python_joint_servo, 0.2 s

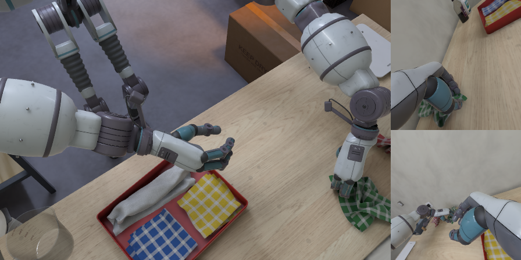R joints 142 39 -131 107 142 12 39, 788 38 1088, -1 91 -41, 100 0 -1, 24, tips 21 36 154, 30 80 155, 6 80 155. L joints 112 31 -99 40 123 -49 -62, 1010 313 874, 13 9 -99, -58 82 0, 16, tips 22 -37 154, 30 -73 155, 6 -75 155. Torso joints 430. Base. Camera 1067 -233 1790, -41 29 -87, 58 81 0
right.servo_j([2.473, 0.674, -2.282, 1.870, 2.470, 0.207, 0.679])
right.gripper.move(0.024)
right.move_thumb(0.021, 0.036, 0.154)
right.move_index(0.030, 0.080, 0.155)
right.move_middle(0.006, 0.080, 0.155)
left.servo_j([1.958, 0.543, -1.730, 0.698, 2.150, -0.859, -1.077])
left.gripper.move(0.016)
left.move_thumb(0.022, -0.037, 0.154)
left.move_index(0.030, -0.073, 0.155)
left.move_middle(0.006, -0.075, 0.155)
torso.move(0.430)
base.move(0.000, 0.000, 0.000)

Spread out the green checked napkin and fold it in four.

right.move_thumb(0.022, 0.036, 0.154)
left.gripper.move(0.005)
left.move_thumb(0.022, -0.043, 0.154)
left.move_index(0.030, -0.066, 0.155)
left.move_middle(0.006, -0.070, 0.155)
